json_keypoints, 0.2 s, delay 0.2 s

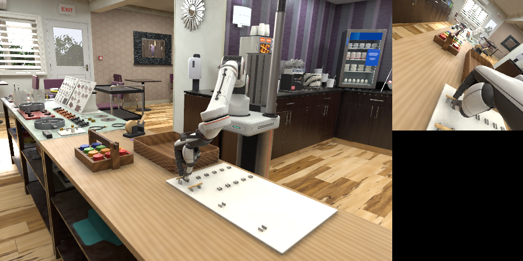R 675 237 823, 0 -5 -100, -17 -98 5, 0, tips 22 55 176, 24 78 178, 9 62 96, -14 57 85, -30 57 77. Base. Camera 1314 938 1248, -68 -69 -25, -72 70 3
{"arm": {"points": [675.7, 243.1, 942.5, 677.0, 246.6, 822.2, 673.5, 226.9, 823.2], "thumb": [21.6, 54.9, 176.5], "index": [23.6, 78.0, 178.1], "middle": [9.2, 61.5, 95.5], "ring": [-13.6, 57.3, 85.1], "little": [-30.0, 57.4, 76.8]}, "base": [0.0, 0.0, 0.000]}

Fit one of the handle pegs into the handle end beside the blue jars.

{"arm": {"points": [675.4, 243.6, 966.0, 676.7, 247.2, 845.7, 673.3, 227.2, 846.8], "thumb": [22.6, 67.5, 172.6], "index": [25.4, 65.9, 174.0], "middle": [9.2, 61.6, 90.8], "ring": [-14.6, 58.4, 80.4], "little": [-30.1, 58.6, 73.2]}, "base": [0.1, -0.1, 0.000]}
